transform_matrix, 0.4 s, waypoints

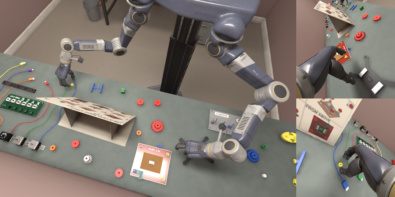R 468 -502 51, 0 0 -100, 100 4 0, 36, tips 15 21 125, 24 72 125, 6 72 125, -10 40 66, -21 39 60. L 482 318 109, 1 -1 -100, -28 96 -1, 96, tips 15 11 124, 24 -103 125, 6 -105 125, -10 -41 65, -21 -40 59. Base. Camera 726 193 921, -42 -21 -88, -50 86 3
right matrix: -0.036 0.999 0.002 0.468 0.999 0.036 0.002 -0.502 0.002 0.002 -1.000 0.051; gripper: 0.036; thumb: 0.015 0.021 0.125; index: 0.024 0.072 0.125; middle: 0.006 0.072 0.125; ring: -0.010 0.040 0.066; little: -0.021 0.039 0.060
left matrix: -0.959 -0.282 0.012 0.482 -0.283 0.959 -0.010 0.318 -0.009 -0.013 -1.000 0.109; gripper: 0.096; thumb: 0.015 0.011 0.124; index: 0.024 -0.103 0.125; middle: 0.006 -0.105 0.125; ring: -0.010 -0.041 0.065; little: -0.021 -0.040 0.059
base: 0.000 0.000 0.000

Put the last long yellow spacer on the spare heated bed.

right gripper: 0.037; index: 0.024 0.073 0.125; middle: 0.007 0.073 0.125; ring: -0.010 0.040 0.067; little: -0.021 0.039 0.059
left matrix: -0.824 -0.566 0.004 0.439 -0.566 0.824 0.001 0.379 -0.004 -0.001 -1.000 0.113; index: 0.024 -0.104 0.125; ring: -0.010 -0.040 0.066; little: -0.021 -0.039 0.059
